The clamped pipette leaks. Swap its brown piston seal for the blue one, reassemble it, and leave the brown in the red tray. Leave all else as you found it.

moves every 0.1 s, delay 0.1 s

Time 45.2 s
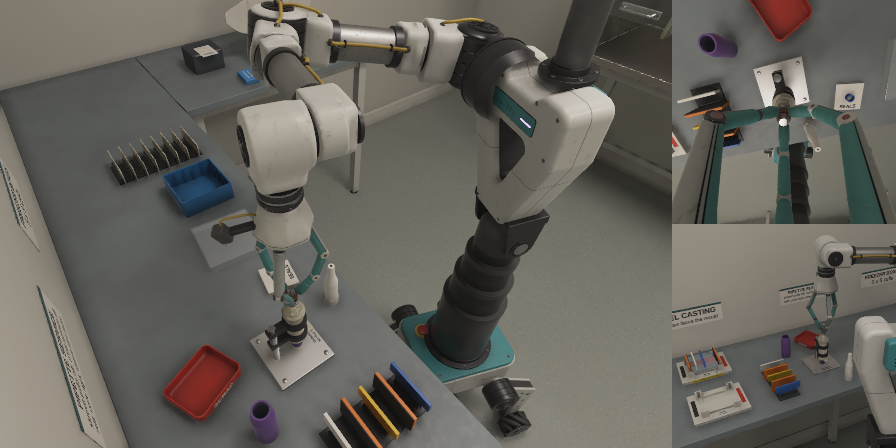C546 R486641346500600500511500599014t500487699i511507699m488507698e478575438

Rt500513496i485491494m511493496
Rt500515495i483489492m514492494
Rt500517494i481488491m516490493
Rt500518493i478486490m518489492
Rt500519493i477486489m519489492
R502498499
R502492500
R502484500
R502477500
R501473499
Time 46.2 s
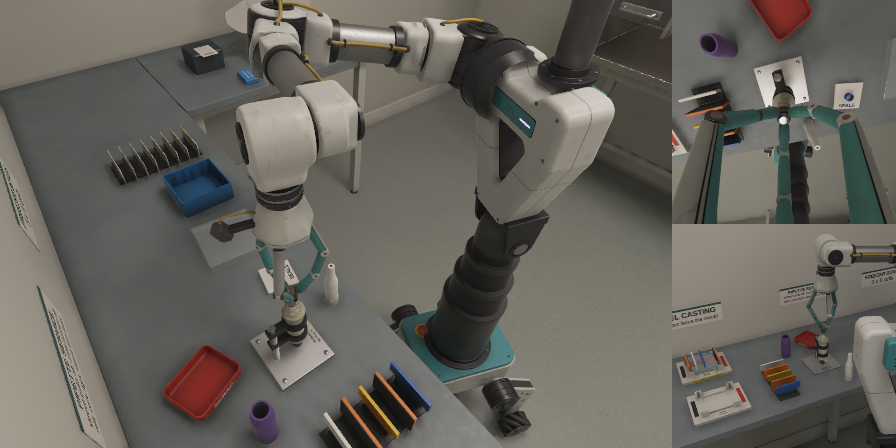C546 R486639346500600500511500599014t500487699i511507699m488507698e478574437

R496473496500502500500
R488478493500505500500i478485489m520488491
R474492486501510500500e503497488
R461509480501513500500e503504481
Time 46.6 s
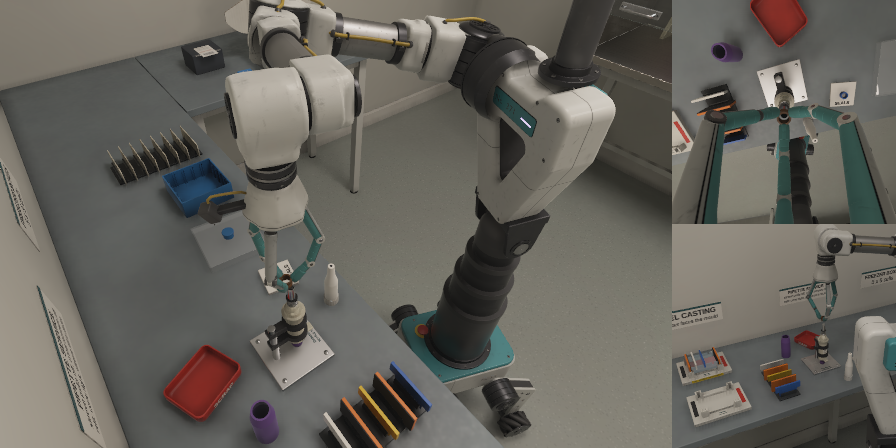C546 R483631345500600499515501599014t500487699i511507699m488507698e479570436

R453521476500516500500t500512496i485488493m512492495e503509476
R451528475500517501500
R452532475500518501500t500514495i482487492m515491494
R454536476500518501500t500516494i480486490m517489493
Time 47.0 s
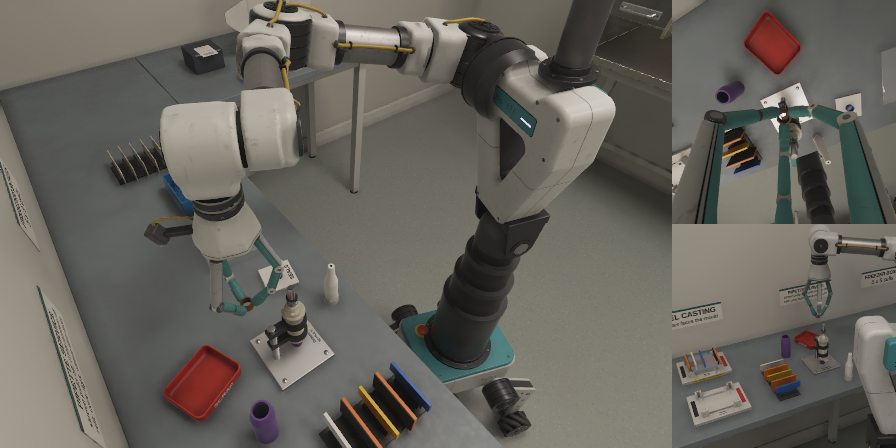C546 R467638337500600500533500594014t500487699i511506699m488507698e480572429

R457540478500517501500t500518493i478485488m520488491
R460544480499517501500i478485489
R466548482499517502500
R472549485499517502500e510527473
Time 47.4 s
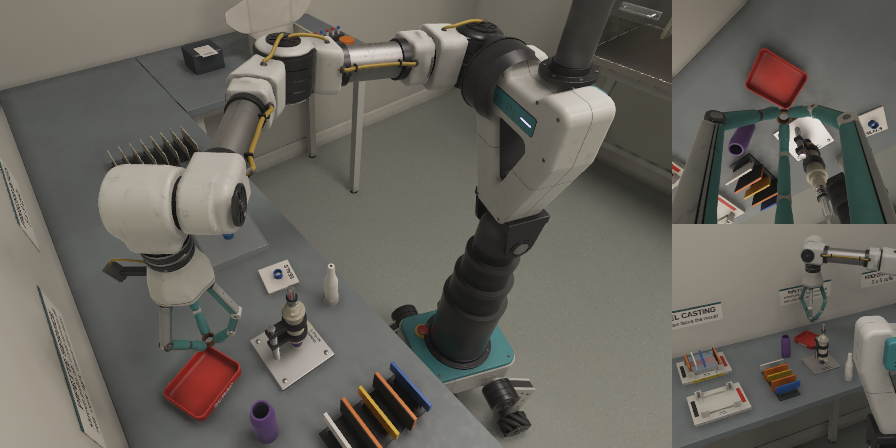C546 R452652330501600500552499586013t500487699i511506699m488507698e482581418

R481544490500514501500e510523479
R489534494500511501500t500515495i481487491m516489493
R496521497t500513496i484488493m513491495
Rt500512496i485489493m512491495
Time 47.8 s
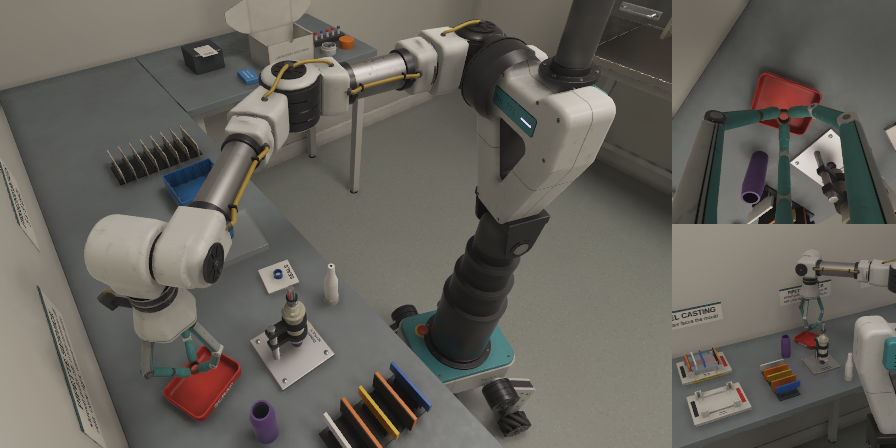C546 R445667326500600500565499576014t500487699i511506699m488507698e485589410

R501501500m513492495
hold
hold
R503507504
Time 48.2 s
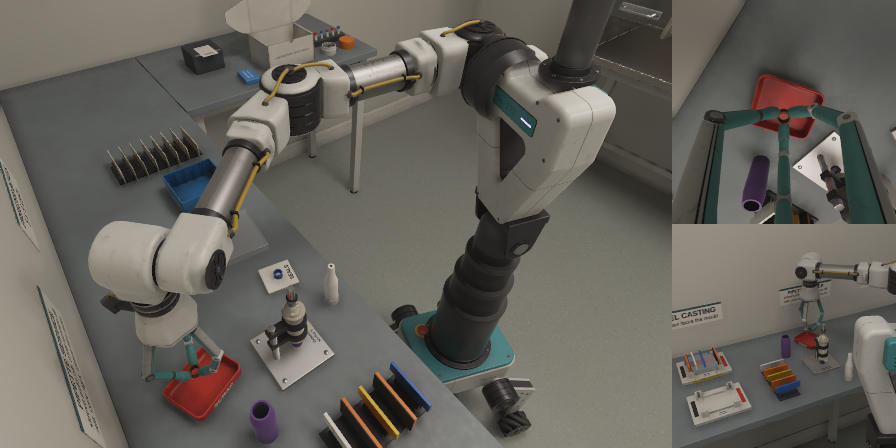C546 R445668326500600500566500575014t500487699i511506699m488507698e486590409

R505516508
R505526509
R503529505
R502524501
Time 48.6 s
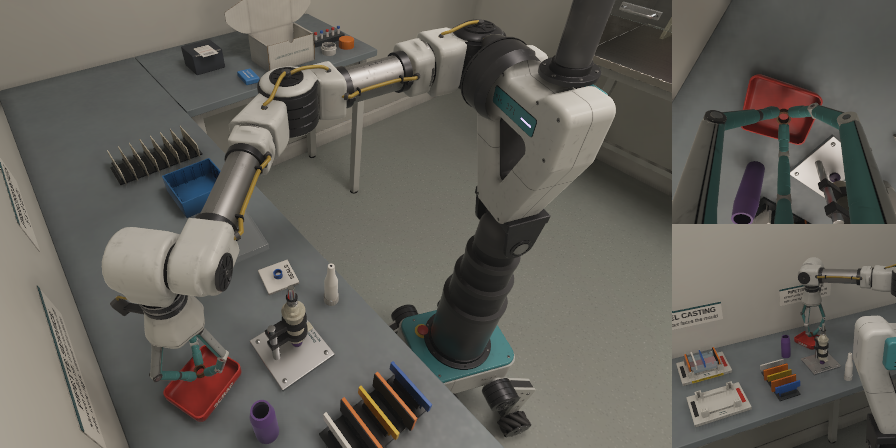C546 R446674329500600500566500575014t500487699i511506699m488507698e484593412

R502517499
R501508499
hold
hold
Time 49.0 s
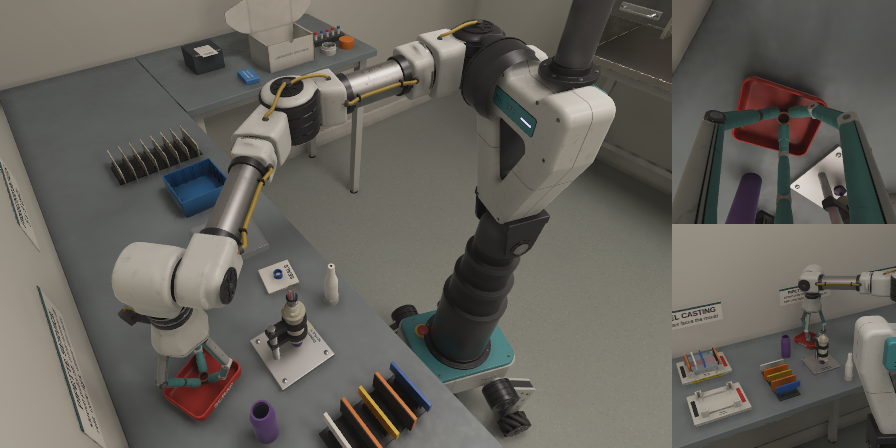C546 R446680329500600500566500575014t500487699i511506699m488507698e485597412

R502499500
R502499500
Rt500509497i489491495m510494496
Rt500503499i496497499m503498499
Rt500499500i500501500m499500500
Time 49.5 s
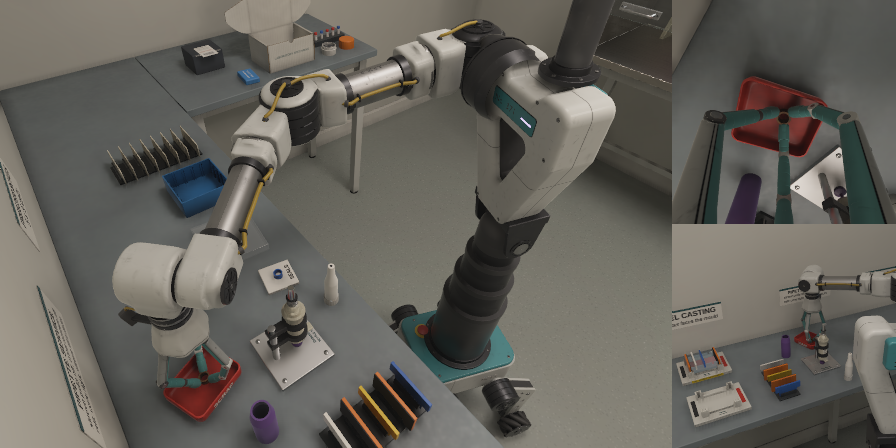C546 R446681329500600500566500575014t500486699i511506699m488507698e485597412

Rt500499500i501501500m499501500
Rt500499500i501501500m498501500
Rt500498500i502501500m498501500
Rt500496500i503501500m497502500
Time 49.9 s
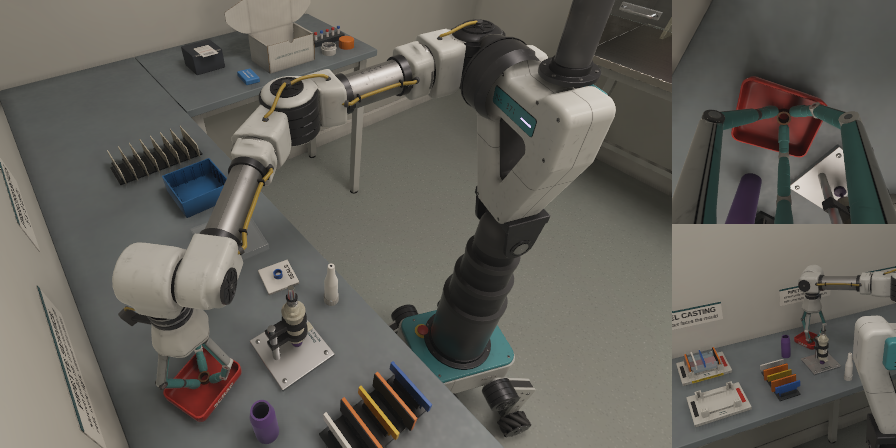C546 R446681329500600500566500575019t500484699i513508699m486508698e485597412

Ri504502500m498501500
Rt500497500m499501501
Ri502501500m499501501
hold
hold
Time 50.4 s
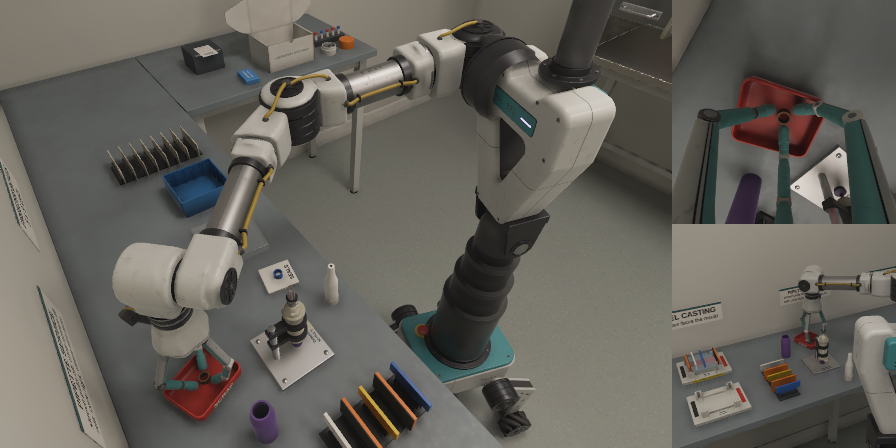C546 R446681329500600500566500575028t500480699i517510699m483510699e485597412

R501488500i501500500
R502477501t500497500i503502500m497502500e498486502
R505466508500498500500t500495500i505503500m495502500e494479514
R510464517500495500500m496502500
R516467532500492500500i502501500
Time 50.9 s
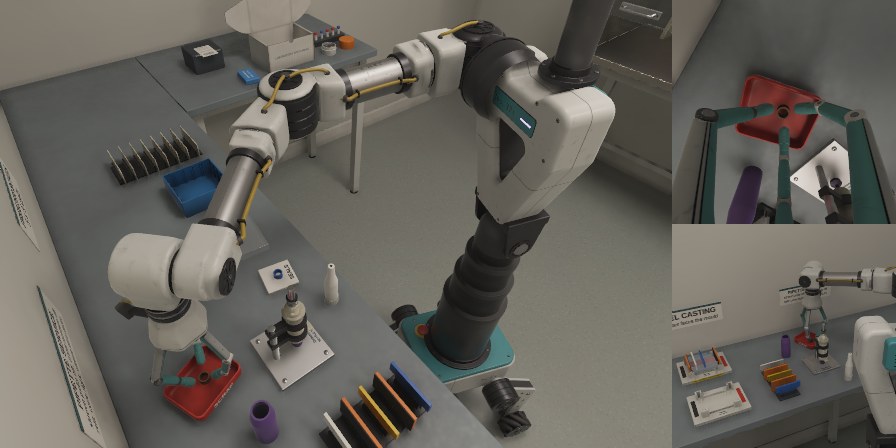C546 R446675329500600500565500576034t500477699i520512699m480512699e484593414

R522473545500490500500
R526481555500489500500
R528486558500489500500e488491567
R529492559501489499500e492493563
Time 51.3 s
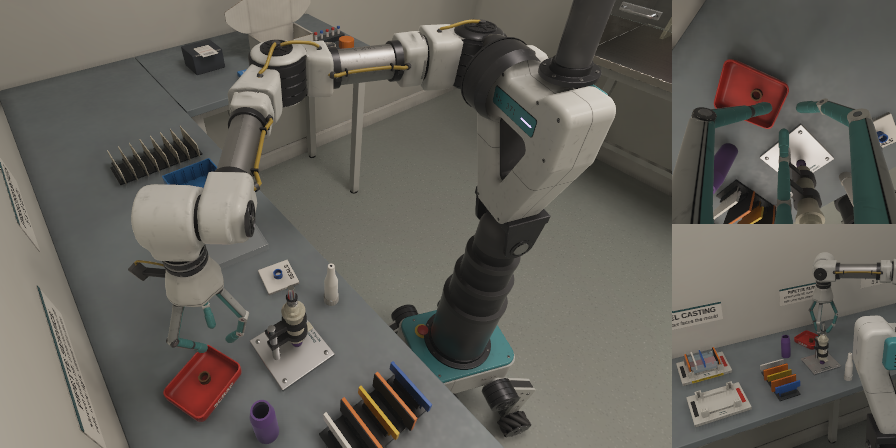C546 R452665343499600500557501582038t500475699i522513699m478512699e478588432

R530496558501489499500e496495561
R530500558501488499500e500499561
R529503558501488499500e503502560
R529508557501489499500e506504558
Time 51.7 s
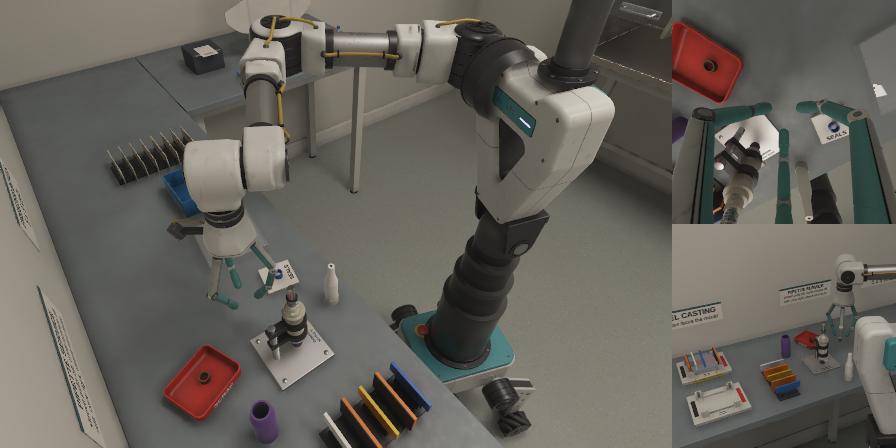C546 R462663363499600499545501589038t500475699i522513699m478513699e476586455

R527513554501490499500
R521516542501491499500
R515517529501493499500
R509512514
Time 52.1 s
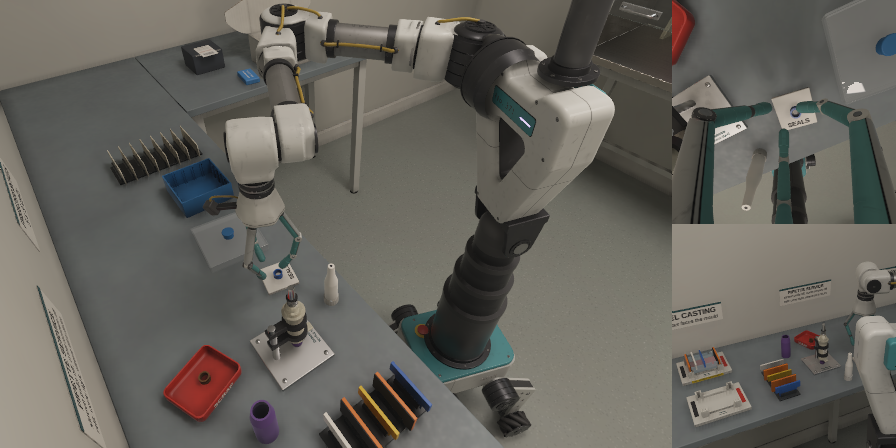C546 R471667382499600499534501594038t500475699i522513699m478513699e478587474

R504507505
hold
hold
hold
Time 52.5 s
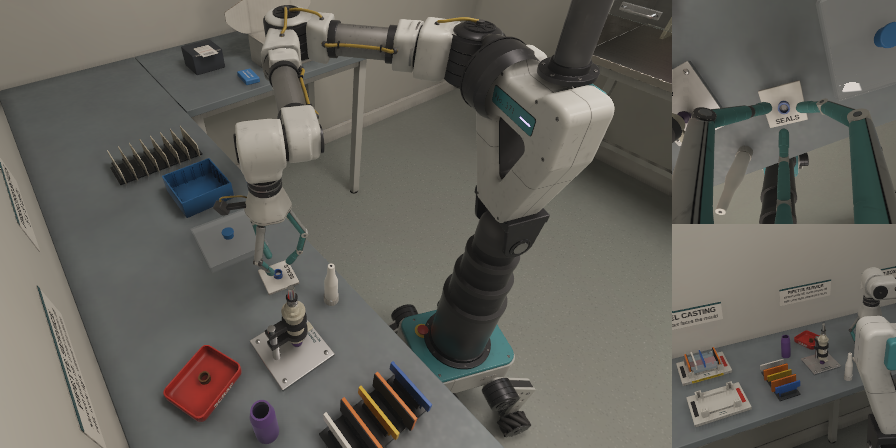C546 R473671386500600500530500595038t500475699i522513699m478513699e479589477

hold
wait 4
R501509499t500501500i498499500m502499500
R501519499t500506499i492495498m508496498
R502525500t500504500i497498500m503498500
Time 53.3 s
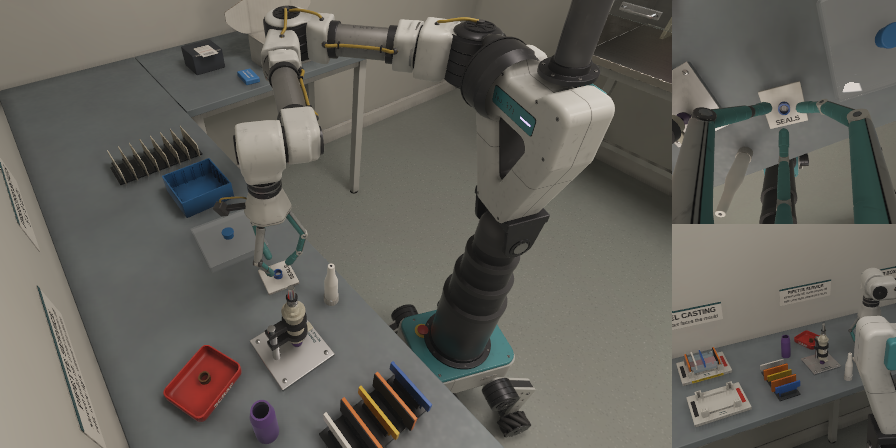C546 R473672386500600500530500595036t500475699i521512699m479512699e479590477

R501522500t500505499i494497499m506497499
R501514500t500499501i502501501m498501501
hold
R501501499
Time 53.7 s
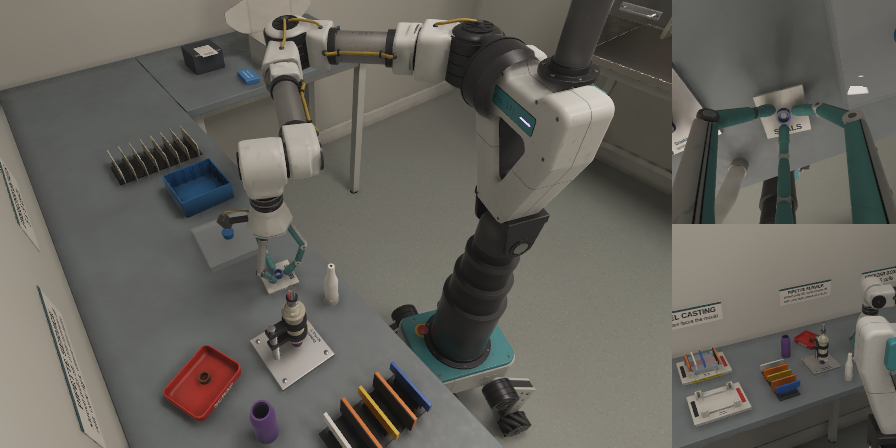C546 R473679386500600500530500595027t500479699i517510699m483510699e479594476

Rt500502500i498499500m502499500
Rt500505500i496498500m504498500
Rt500505500
Rt500505500i496498500m503498500
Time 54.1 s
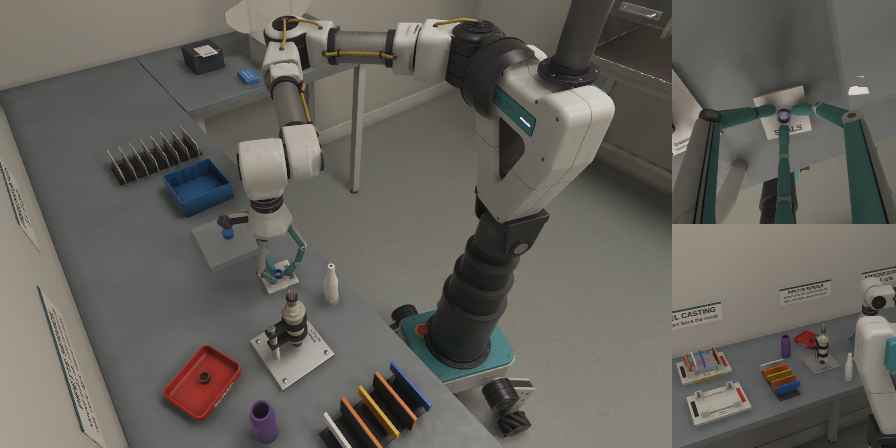C546 R473680386500600500530500595023t500482700i515509699m485509699e479594476

Rt500505500i496498500m503498500
Rt500505500i496498500m503498500
Rt500502500i501500500m499500500
Rt500506497i493496497m507496497
Rt500512495i485491494m515491494
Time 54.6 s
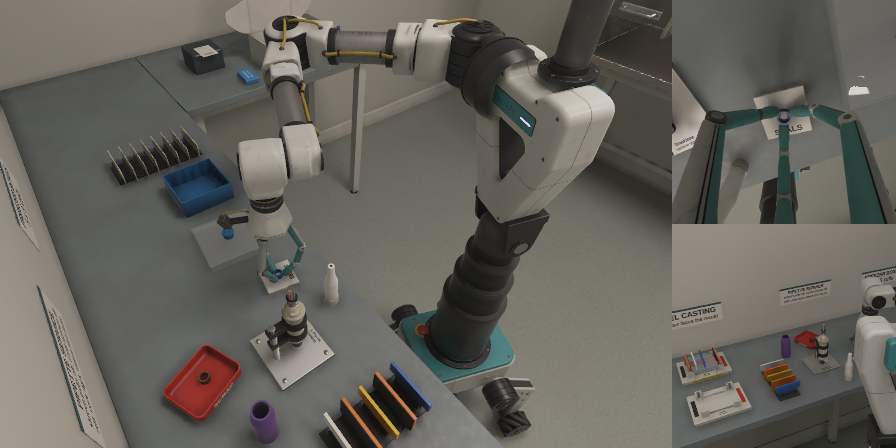C546 R473679386500600500530500595017t500486700i513508700m486508700e479594476

Rt500516494i479487491m521488491
Ri480488491
hold
hold
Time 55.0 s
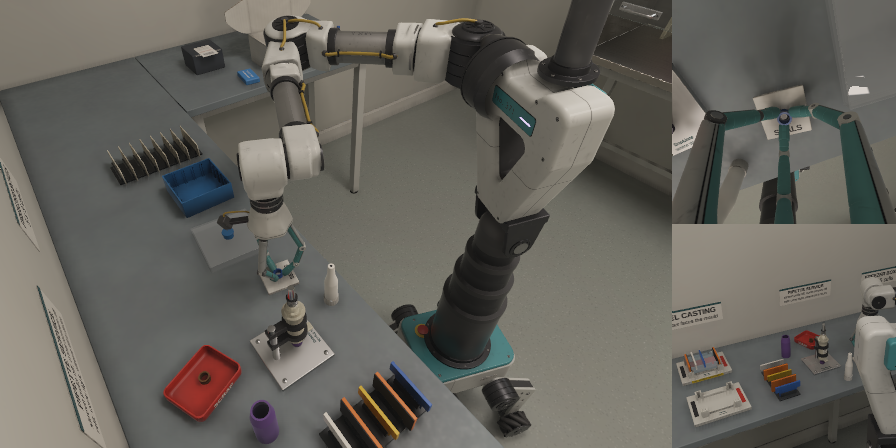C546 R473680386500600500530500595014t500488699i511507699m488507699e479594477

R502491499
R502481498500499501500
R503467494500498501500
R505458488500496500500e498477493
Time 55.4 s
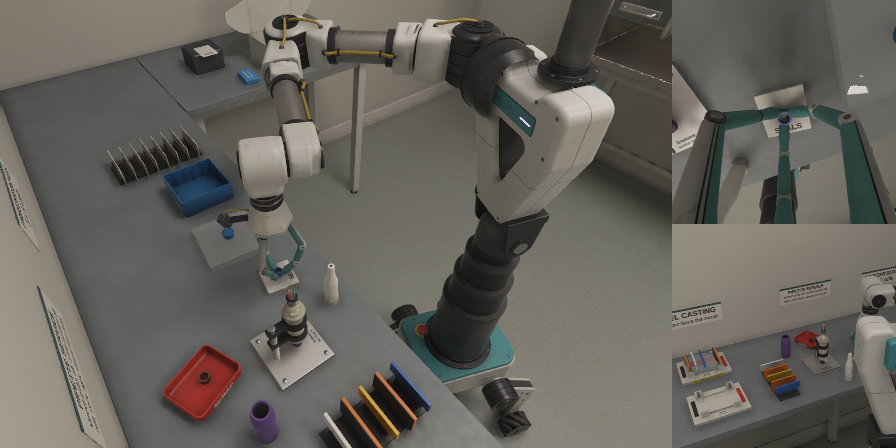C546 R473677386500600500530500595014t500488699i511507699m488507699e479593477

R508450479500495500500e496472483
R510446471500495500500e496469477
R513446465500494500500
R513446462500494500500
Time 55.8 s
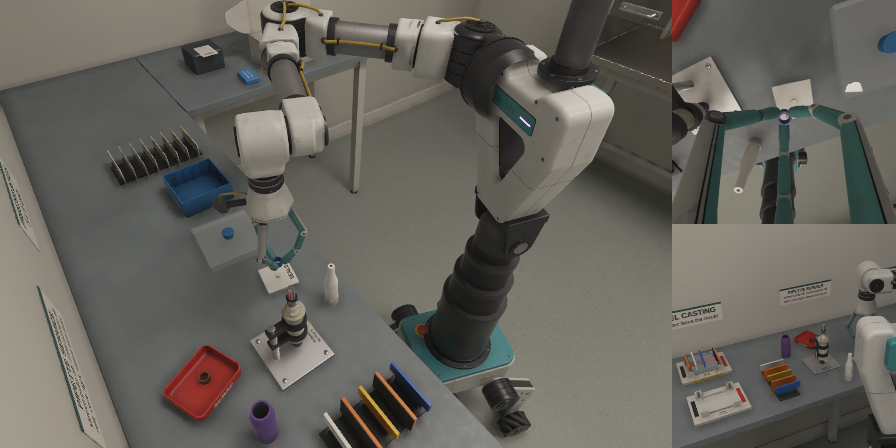C546 R475662380499600500525500597014t500488699i511507699m488507699e478585472

R515449460500494500500
R515450458500494500500
R516453455500494500500
R517456454500494500500e504475454
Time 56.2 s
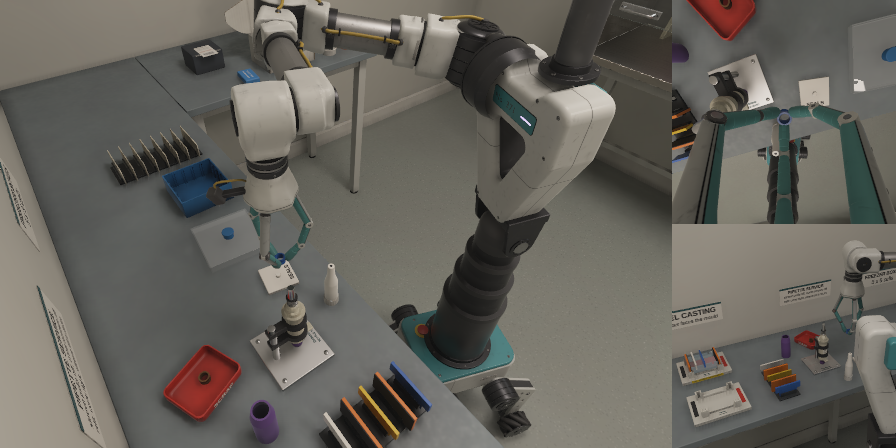C546 R479644367499600499518501598014t500488699i511507699m488507699e477575458

R516464454500495500500e506477455
R515474457500496500500
R511490468500496500500
R508503479
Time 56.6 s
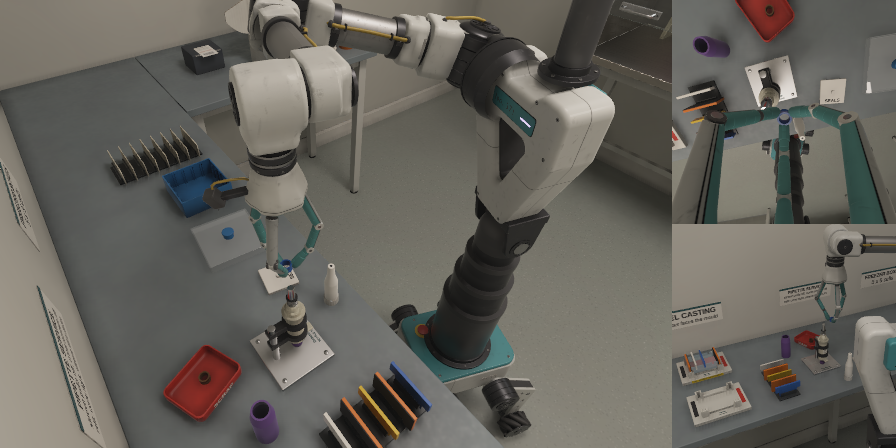C546 R484631351500600500512500599014t500488699i511507699m488507699e479567442

R504508490
hold
R501501499t500514495i480489491m521489491
hold
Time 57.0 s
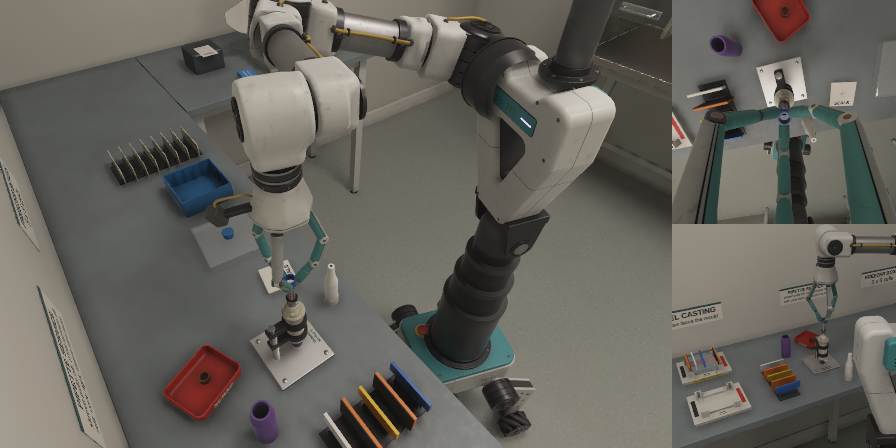C546 R486633346500600500510500600014t500488699i511507699m488507699e479568437

hold
hold
R501504499
R501508499
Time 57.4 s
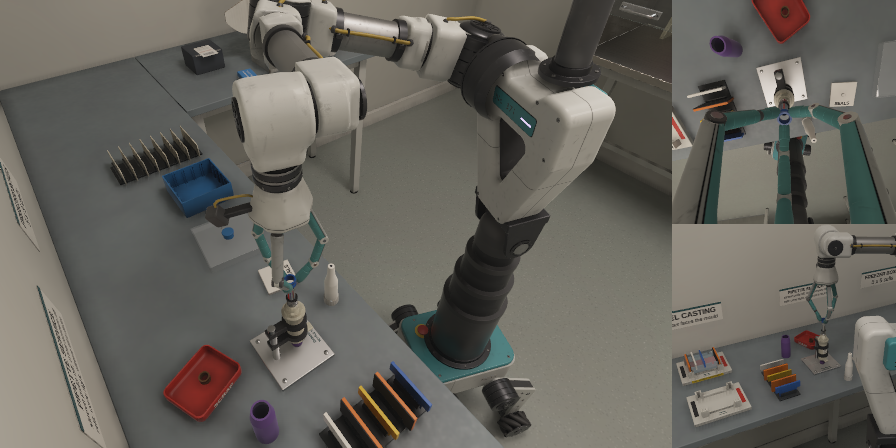C546 R486633346500600500510500600014t500488699i511507699m488507699e479568437

R501511499
R501510499
R501507500
hold
